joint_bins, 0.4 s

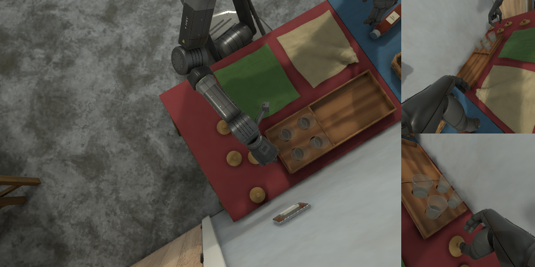R joints 17 31 5 88 41 -72 -17, 501 -395 870, 0 1 -100, 98 21 0, 27, tips 15 25 125, 23 67 125, 7 67 125, -10 40 66, -21 39 60. L joints 22 48 -25 130 52 -79 12, 375 183 977, 0 0 -100, -79 61 0, 68, tips 15 -6 124, 24 -88 125, 6 -88 125, -10 -40 67, -21 -39 60. Torso joints 373. Base. Camera 454 -646 2057, -12 11 -99, 66 75 0

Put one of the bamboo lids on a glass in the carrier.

125 127 129 115 126 141 123 53 128 130 127 128 127 128 128 127 128 128 128 127 128 128 128 128 128 128 128 128 128 128 181 128 128 128 128 128 128 128 128 128 128 128 128 128 128 128 128 128 128 128
